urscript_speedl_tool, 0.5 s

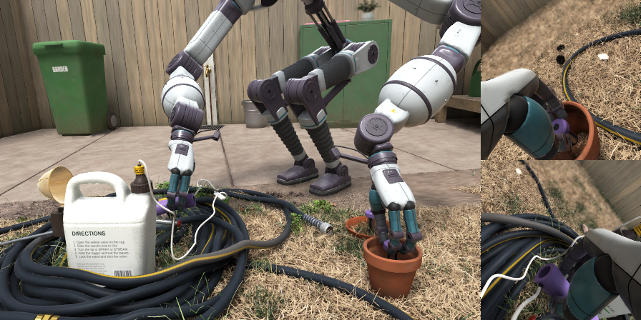R -188 331 913, -21 98 -4, 5 -3 -100, 27, tips 22 34 153, 31 82 154, 6 81 154. L 313 369 701, 1 100 -4, -16 4 99, 25, tips 22 -40 153, 31 -83 154, 6 -87 154. Camera 494, -1 23 97, 100 4 0

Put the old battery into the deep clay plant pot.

speedl(in_tool([0.000, 0.000, 0.000, 0.00, 0.00, 0.00]), a=5) # right
rq_move(229) # right
set_thumb([0.000, 0.000, 0.000]) # right
set_index([-0.001, -0.004, -0.002]) # right
set_middle([0.001, 0.002, 0.002]) # right
speedl(in_tool([-0.001, 0.000, 0.006, 0.00, 0.00, 0.00]), a=5) # left
rq_move(195) # left
set_thumb([-0.011, 0.091, 0.042]) # left
set_index([0.003, -0.063, 0.023]) # left
set_middle([-0.003, -0.036, 0.012]) # left
